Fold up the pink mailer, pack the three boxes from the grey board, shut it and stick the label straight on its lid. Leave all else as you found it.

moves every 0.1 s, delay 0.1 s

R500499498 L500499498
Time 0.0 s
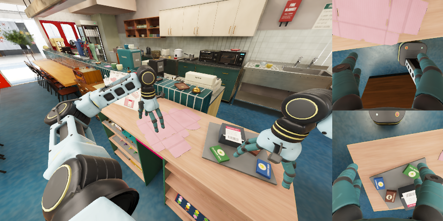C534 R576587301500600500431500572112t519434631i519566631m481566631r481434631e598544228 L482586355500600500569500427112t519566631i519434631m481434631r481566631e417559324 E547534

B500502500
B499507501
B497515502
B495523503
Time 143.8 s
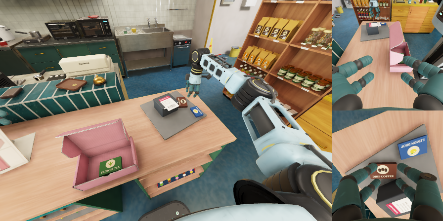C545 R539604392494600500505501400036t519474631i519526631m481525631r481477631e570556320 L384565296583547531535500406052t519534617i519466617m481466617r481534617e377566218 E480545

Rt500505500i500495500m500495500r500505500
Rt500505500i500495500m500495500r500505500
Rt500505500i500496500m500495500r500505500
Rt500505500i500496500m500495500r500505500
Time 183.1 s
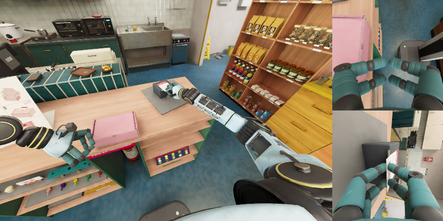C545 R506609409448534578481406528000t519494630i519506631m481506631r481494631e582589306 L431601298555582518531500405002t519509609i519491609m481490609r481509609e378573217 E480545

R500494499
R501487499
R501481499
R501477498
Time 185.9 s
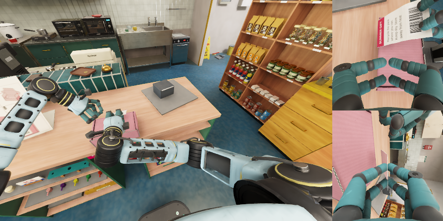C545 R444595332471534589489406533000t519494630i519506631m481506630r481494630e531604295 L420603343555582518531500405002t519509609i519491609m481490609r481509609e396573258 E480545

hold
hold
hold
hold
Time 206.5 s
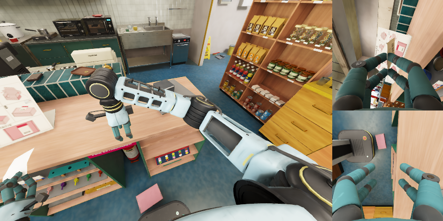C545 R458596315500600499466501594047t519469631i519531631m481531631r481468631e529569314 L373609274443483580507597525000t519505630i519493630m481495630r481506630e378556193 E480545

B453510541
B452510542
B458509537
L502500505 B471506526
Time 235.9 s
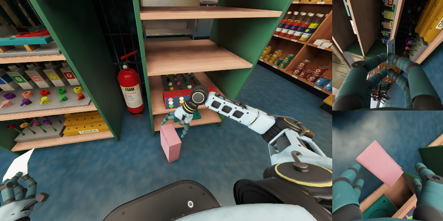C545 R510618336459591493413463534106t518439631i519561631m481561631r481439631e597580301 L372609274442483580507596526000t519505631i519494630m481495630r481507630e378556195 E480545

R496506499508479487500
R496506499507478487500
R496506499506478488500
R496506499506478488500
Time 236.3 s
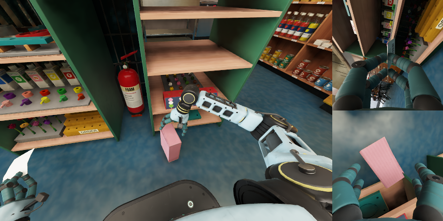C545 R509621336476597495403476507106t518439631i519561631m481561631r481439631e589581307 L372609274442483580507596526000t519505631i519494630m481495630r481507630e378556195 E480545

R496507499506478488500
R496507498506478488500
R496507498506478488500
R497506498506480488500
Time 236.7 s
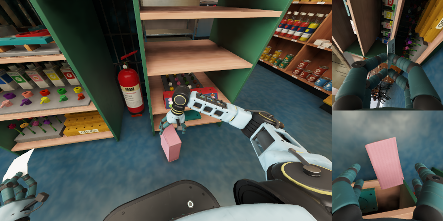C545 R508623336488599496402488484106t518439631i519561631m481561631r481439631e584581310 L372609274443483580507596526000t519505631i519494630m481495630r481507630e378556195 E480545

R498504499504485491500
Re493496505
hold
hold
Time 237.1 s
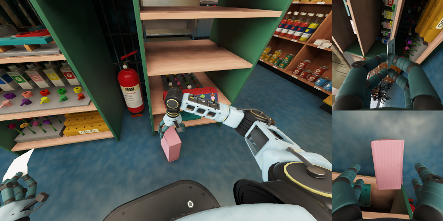C545 R507625336500600500406500466106t518439631i519561631m481561631r481439631e579581313 L372609274443483580507596526000t519505631i519494630m481495630r481507630e378556195 E480545

hold
hold
R499514500
R498528499t500505500i500496500m500496500r500505500
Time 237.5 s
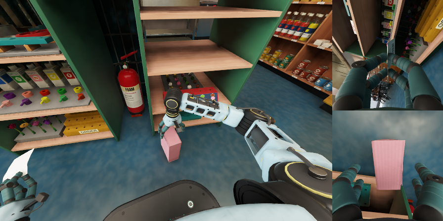C545 R507625336500600500406500465106t518439631i519561631m481561631r481439631e579580313 L372609274443483580507596526000t519505631i519494630m481495630r481507630e378556195 E480545

R498536499
R499535499t500505500i500496500m500496500r500505500
R500530500t500505500i500496500m500496500r500505500
R500526500t500505500i500496500m500496500r500505500
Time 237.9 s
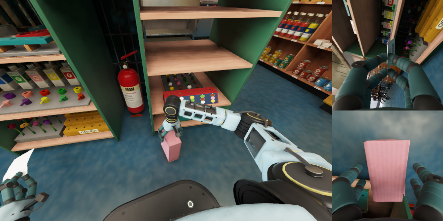C545 R507637336500600500406500466094t518445631i519556631m481556631r481445631e579584311 L372609274443483580507596526000t519505631i519494630m481495630r481507630e378556195 E480545

R500518499t500505500i500496500m500496500r500505500
Rt500505500i500496500m500496500r500505500
Rt500505500i500496500m500496500r500505500
Rt500505500i500496500m500496500r500505500
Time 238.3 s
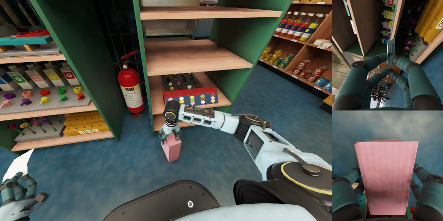C545 R507641335500600500406500465085t518451631i519552631m481552631r481450631e579586310 L372609274443483580507596526000t519505631i519494630m481495630r481507630e378556195 E480545

Rt500505500i500496500m500496500r500505500
Rt500505500i500496500m500496500r500505500
Rt500505500i500496500m500496500r500505500
Rt500505500i500496500m500496500r500505500
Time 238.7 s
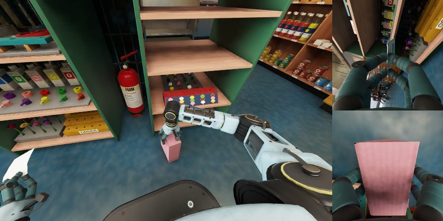C545 R507641335500600500406500465074t518457631i519547631m481548631r481457631e579586310 L372609274443483580507596526000t519505631i519494630m481495630r481507630e378556195 E480545

Rt500499500i500496500m500501500r500505500
Ri500496500r500500499
Rt500504500i500495500m500493500r500506500
Rt500512499i500484500m500482500r500517499
Rt500519498i500474498m500473498r500527497
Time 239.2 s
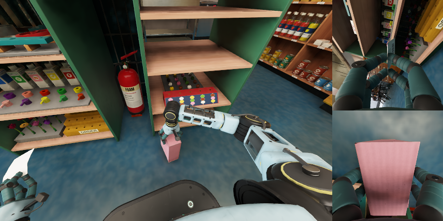C545 R507641335500600500406500466071t518457631i519545631m481548631r481458631e579586310 L372609274443483580507596526000t519505631i519494630m481495630r481507630e378556195 E480545

Ri500473497m500477498r500525496
Rt500515498i500474496
hold
R500499500
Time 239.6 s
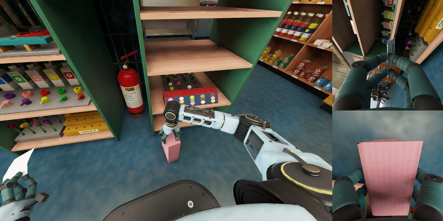C545 R507641335500600500406500466064t518462631i519542632m481541632r481463631e579586310 L372609274443483580507596526000t519505631i519494630m481495630r481507630e378556195 E480545

R500495500
R500491500
R501486500
R501483500
R500479500
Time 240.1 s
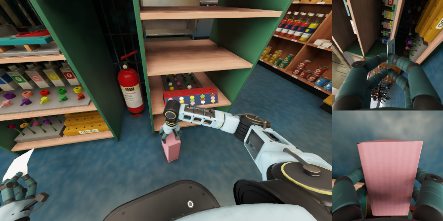C545 R507639335500600500406500466064t518462631i519542632m481541632r481463631e579585310 L372609274443483580507596526000t519505631i519494630m481495630r481507630e378556195 E480545

R500478500
R500483500
hold
R500495500
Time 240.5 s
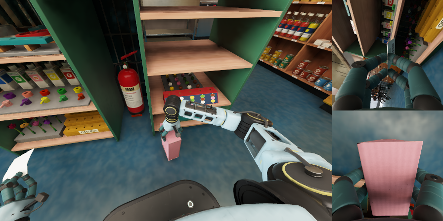C545 R507633335500600500406500465064t518462631i519542632m481541632r481463631e579584311 L372609274443483580507596526000t519505631i519494630m481495630r481507630e378556195 E480545

hold
hold
hold
R501492493
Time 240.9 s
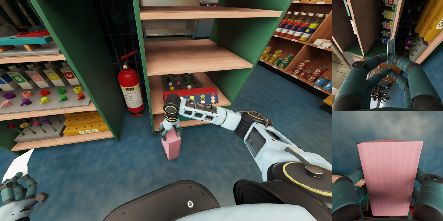C545 R507632335500600500406500465064t518462631i519542632m481541632r481463631e579583311 L372609274443483580507596526000t519505631i519494630m481495630r481507630e378556195 E480545

R501485486
R501479481
R500477479
R500476478
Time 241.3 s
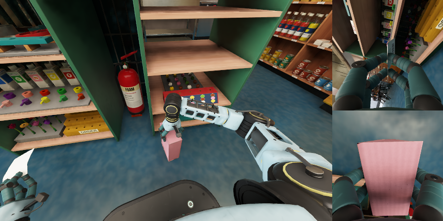C545 R507628331500600501406500466064t518462631i519542632m481541632r481463631e580583311 L372609274443483580507596526000t519505631i519494630m481495630r481507630e378556195 E480545

R500476478
R500476478
R500477479e502490504
R500483485e502490504
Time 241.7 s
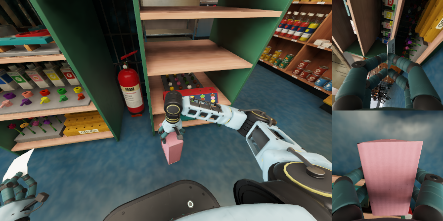C545 R507620324500600501406500466064t518462631i519542632m481541632r481463631e581581312 L372609274443483580507596526000t519505631i519494630m481495630r481507630e378556195 E480545

hold
hold
hold
hold
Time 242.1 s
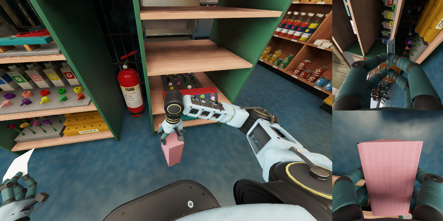C545 R507617321500600500406500465064t518462631i519542632m481541632r481463631e581579313 L372609274443483580507596526000t519505631i519494630m481495630r481507630e378556195 E480545

hold
R501497500 L500497500
R501492500e501493500 L500492500e500493500
R500486499e501486500 L500486500e500487500
R500479499e500479500 L501480500e500481499
R500474499e500475500 L501474499e500475500
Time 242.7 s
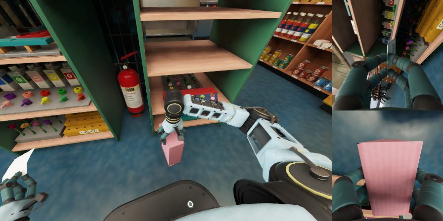C545 R507617321500600500406500466064t518462631i519542632m481541632r481463631e581577313 L372609274443483580507596526000t519505631i519494630m481495630r481507630e378555195 E480545

R500469500e500472500 L500469499e500469501
R500465500e500469501 L500465500e499465502
R500465500e500469501 L500465500e500465501
R500467500e500470501 L501467500e500468501
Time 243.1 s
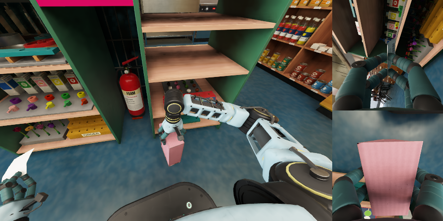C545 R507616321500600500406500465064t518462631i519542632m481541632r481463631e581578313 L372608274443483580507596525000t519505631i519494630m481495630r481507630e378555195 E480545

R500471500e500472500 L501470500e500472500
R501471500e500472500 L500472499e500473499
R501471500e500472500 L500471499e500472500
R501471499e501472500 L500472500e500473500
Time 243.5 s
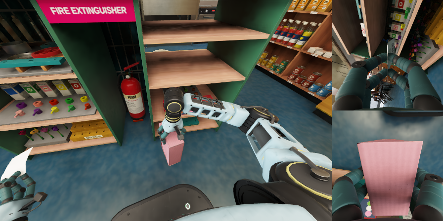C545 R507616321500600500406500465064t518462631i519542632m481541632r481463631e581578313 L372607274443483580507596525000t519505631i519494630m481495630r481507630e377554195 E480545

R500472499e500473500 L501472500e500474500
R500472499e500473500 L501472500e500473500
R500473500e500473500 L500472499e500473499
R500471500e500472500 L500471499e500472500
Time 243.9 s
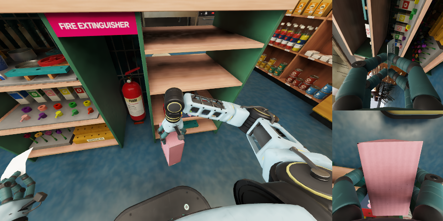C545 R507615321500600500406500465064t518462631i519542632m481541632r481463631e581578313 L372607274443483580507596526000t519505631i519494630m481495630r481507630e377554195 E480545

R501471500e500471500 L500471500e500472500
R501470500e500471500 L501471500e500472500
R501471500e500472500 L501471500e500473500
R500472499e500473500 L501472499e500473499
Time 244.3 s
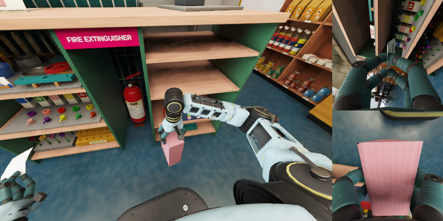C545 R507616321500600500406500465064t518462631i519542632m481541632r481463631e581578313 L372607274443483580507596526000t519505631i519494630m481495630r481507630e377554195 E480545

R500472499e500473500 L500472499e500473500
R500472499e500472500 L500472500e500473500
R500472500e500472500 L500472500e500473500
R501471500e500472500 L501471500e500473499
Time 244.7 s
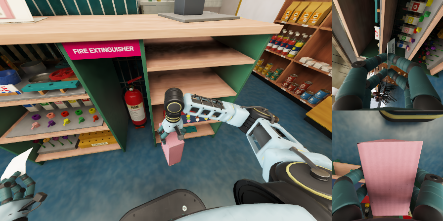C545 R507616321500600500406500465064t518462631i519542632m481541632r481463631e581578313 L372607274443483580507596526000t519505631i519494630m481495630r481507630e378554195 E480545

R501472500e501473500 L501473499e500474499
R501476500e501474499 L501476499e500478498
R500481500e501478499 L500482500e501484498
R500488499e501485499 L500488500
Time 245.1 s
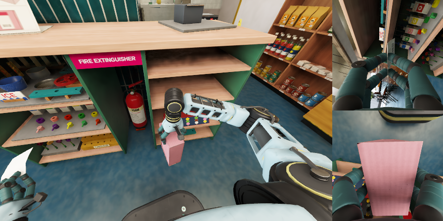C545 R507616321500600500406500465064t518462631i519542632m481541632r481463631e581578313 L372608274443483580507596526000t519505631i519494630m481495630r481507630e378555195 E480545

hold
hold
hold
Lt500491496r500487494
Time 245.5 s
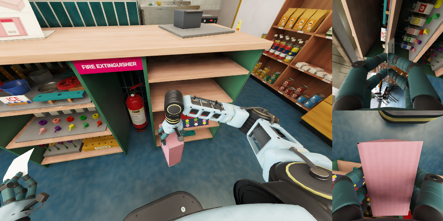C545 R507618321500600500406500465064t518462631i519542632m481541632r481463631e581579313 L372609274443483580507596526000t519505631i519494630m481495630r481507630e378556194 E480545

R501497500 L501498499
R501495500 L501495499
R501492500e500493500 L501492499e500493500
R500488500e500488500 L500487500e500489499
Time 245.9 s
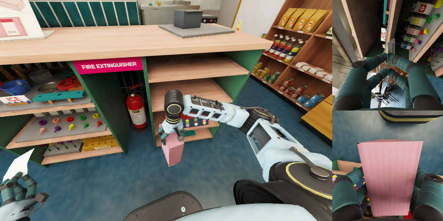C545 R507617321500600500406500465064t518462631i519542632m481541632r481463631e581578313 L372609274443483580507596525000t519505631i519494630m481495630r481507630e378555195 E480545

R500483499e500483500 L500483500e500485499
R500479499e500479500 L500479500e500481499
R501475499e500476500 L501476500e500477500
R501471500e500473500 L501471499e500472501
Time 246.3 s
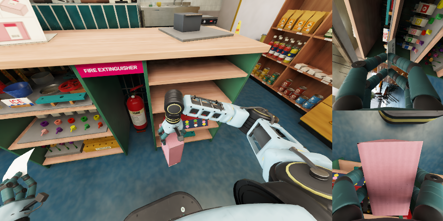C545 R507617321500600500406500465064t518462631i519542632m481541632r481463631e581578313 L372609274443483580507596526000t519505631i519494630m481495630r481507630e378556194 E480545

R501467500e500471501 L501468499e500468501
R500466500e499471501 L501466499e499466502
R500467499e499471501 L500467500e500468501
R500468499e500471500 L500468500e500469501
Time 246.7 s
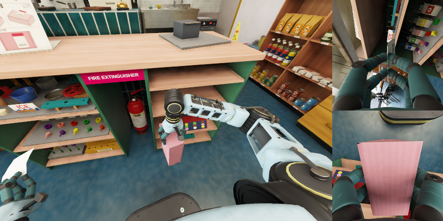C545 R507616321500600500406500465064t518462631i519542632m481541632r481463631e581578313 L372608274443483580507596525000t519505631i519494630m481495630r481507630e378555195 E480545

R501468499e500470500 L501468500e500470500
R501469500e500470500 L501469499e500471500
R501470500e500470500 L501470499e500471500
R500470500e500470500 L501470499e500471500
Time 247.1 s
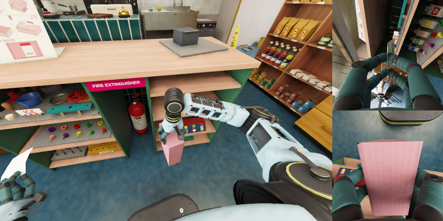C545 R507616321500600500406500465064t518462631i519542632m481541632r481463631e581578313 L372607274443483580507596525000t519505631i519494630m481495630r481507630e378554195 E480545

R500469499e500470500 L500470500e500471500
R500469499e500469500 L500469500e500470500
R501468499e500469500 L501469499e500470500
R501468500e500469500 L501468499e500469500
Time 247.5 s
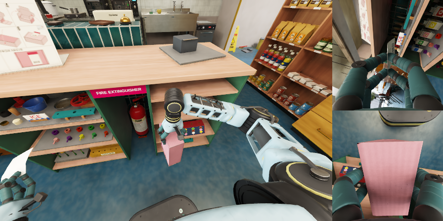C545 R507616321500600500406500465064t518462631i519542632m481541632r481463631e581578313 L372608274443483580507596525000t519505631i519494630m481495630r481507630e378554195 E480545

R501467500e500469500 L501467499e500469500
R501467500e500469500 L501467500e500468500
R501469499e500469500 L501469500e500470499
R501469499e500469500 L501469499e500470499
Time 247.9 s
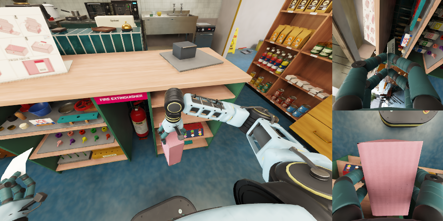C545 R507616321500600500406500465064t518462631i519542632m481541632r481463631e581577313 L372607274443483580507596526000t519505631i519494630m481495630r481507630e378553195 E480545

R501468499e500469500 L500468499e500469500
R500469499e500469500 L500469499e500470499
R500469499e500469500 L501469500e500470500
R500469499e500469500 L501469500e500470500
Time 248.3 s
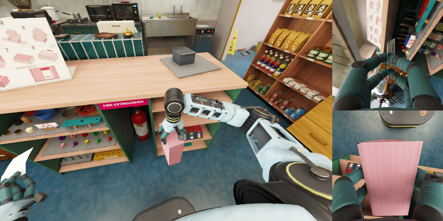C545 R507616321500600500406500465064t518462631i519542632m481541632r481463631e581578313 L372608274443483580507596525000t519505631i519494630m481495630r481507630e378554195 E480545

R501468500e500469500 L501468499e500469500
R501468500e500469500 L501468499e500469500
R501468500e500469500 L501468499e500469499
R501467499e500468501 L501467499e500468500
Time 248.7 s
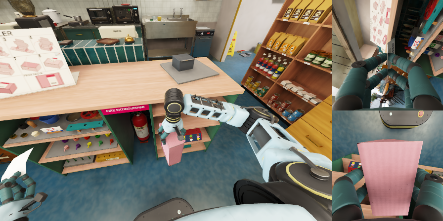C545 R507616321500600500406500465064t518462631i519542632m481541632r481463631e581578313 L372608274443483580507596525000t519505631i519494630m481495630r481507630e378554195 E480545

R501469499e500470500 L501469500e500471500
R501468499e500470500 L500469500e500470500
R501468499e500470500 L500469499e500470500
R500469499e500470500 L501470499e500471499
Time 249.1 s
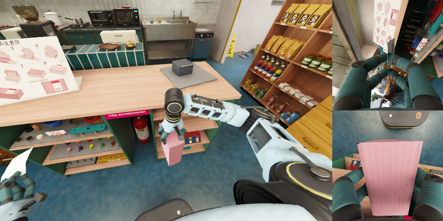C545 R507616321500600500406500466064t518462631i519542632m481541632r481463631e581578313 L372607274443483580507596525000t519505631i519494630m481495630r481507630e378554195 E480545

R500469499e500470500 L501469499e500470500
R501469500e500469500 L501468499e500470500
R501469500e500469500 L501468499e500470499
R501468500e500469500 L501468499e500469500
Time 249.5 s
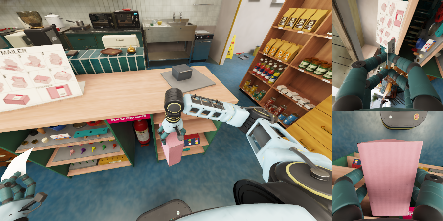C545 R507616321500600500406500465064t518462631i519542632m481541632r481463631e581578313 L372608274443483580507596525000t519505631i519494630m481495630r481507630e378554195 E480545

R501468499e500469500 L501469500e500470500
R501470499e500469500 L501471500e500472499
R501473499e501471499 L501474499e501476498
R501477499e501474499 L501477499e501480497
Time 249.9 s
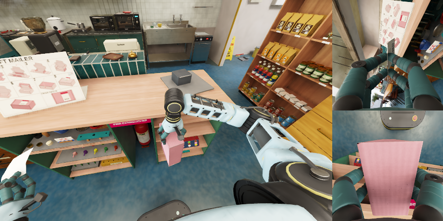C545 R507616321500600500406500465064t518462631i519542632m481541632r481463631e581578313 L372608274443483580507596525000t519505631i519494630m481495630r481507630e378555195 E480545

R501482499e501481499 L501482499
R501486499e500486500 L500486499
Re501492500 L501491499
R501494500
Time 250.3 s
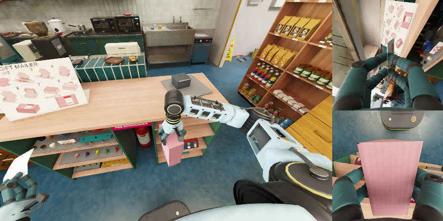C545 R507618321500600500406500465064t518462631i519542632m481541632r481463631e581579312 L372609274443483580507596526000t519505631i519494630m481495630r481507630e378556194 E480545

hold
hold
hold
hold
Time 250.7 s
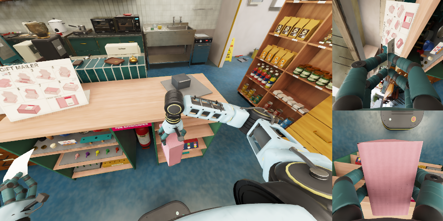C545 R507618321500600500406500465064t518462631i519542632m481541632r481463631e581579312 L372609274443483580507596526000t519505631i519494630m481495630r481507630e378556194 E480545

R498484502500506504500i500473495m500477496r500525494e501487504
R495470506499513507500t500516498i500471495m500476496r500526494e503483505
R493458508498518509500e503480506
R492454509498519510500r500527494
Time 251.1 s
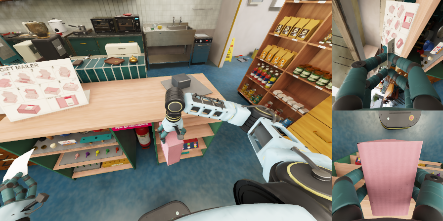C545 R506614322497600500404497470063t518462631i519542631m481541631r481463631e582576313 L372609274443483580507596526000t519505631i519494630m481495630r481507630e378556194 E480545

R492453509498520510500
R492453510498520510500
R492455512499521511500
R492457514500522511500
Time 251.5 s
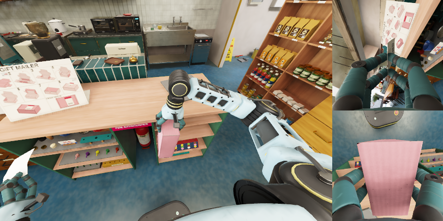C545 R503598326485599500401485495063t518462631i519542631m481541631r481463631e582570315 L372609274443483580507596526000t519505631i519494630m481495630r481507630e378556194 E480545

R491459516501522511500
R491460517502523511500
R491461517502523511500
R491463518503523511500
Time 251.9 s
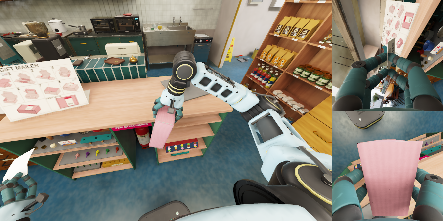C545 R499585331474596506405474519063t518462631i519542631m481541631r481463631e580567317 L372609274443483580507596526000t519505631i519494630m481495630r481507630e378556194 E480545

R489473525503523510500
R487483532504523509500
R486492539505523508500
R486497542505523508500 L500499500
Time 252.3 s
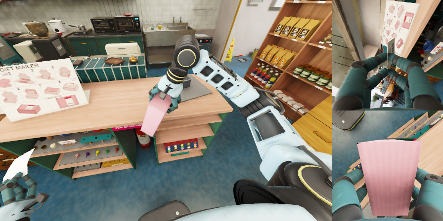C545 R496577338468593515415464539063t518462631i519542631m481541631r481463631e578565318 L372609274443483580507596526000t519505631i519494630m481495630r481507630e378556194 E480545

R486499543505524508500
R486500543506523507500
R485502542505519506500 L501499499
R485506540505515505500
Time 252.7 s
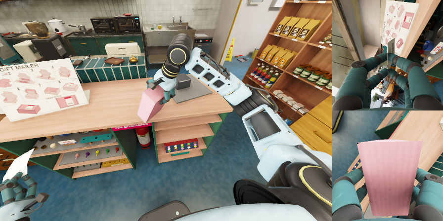C545 R491576352466590528431456557063t518462631i519542631m481541631r481463631e573565319 L372609274443483580507596526000t519505631i519494630m481495630r481507630e378556194 E480545

R486508538504512503500
R486510537504510503500
R486510537504509502500
R486510536504509502500
